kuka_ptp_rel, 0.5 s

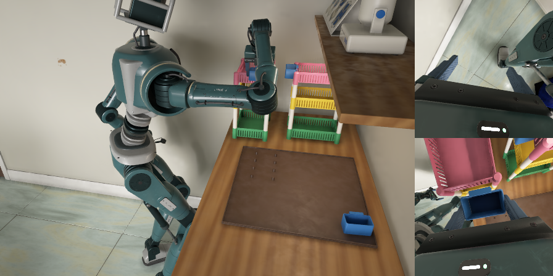R joints 91 44 -60 109 -83 95 12, 448 -124 1136, 23 34 -91, 82 -57 0, 80. L joints -42 1 21 85 -147 41 -49, 75 337 497, 19 -6 -98, -19 -98 3, 110. Torso joints 386. Base. Camera -188 -1216 1554, 30 81 -50, 93 -36 -2

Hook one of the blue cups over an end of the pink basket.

R: PTP_REL {A1 0.28, A2 -1.07, A3 -0.24, A4 0.14, A5 -0.20, A6 0.11, A7 0.73}
R: GRIP(76.7)
L: PTP_REL {A1 0.04, A2 0.05, A3 -0.03, A4 -0.11, A5 0.07, A6 -0.04, A7 -0.03}
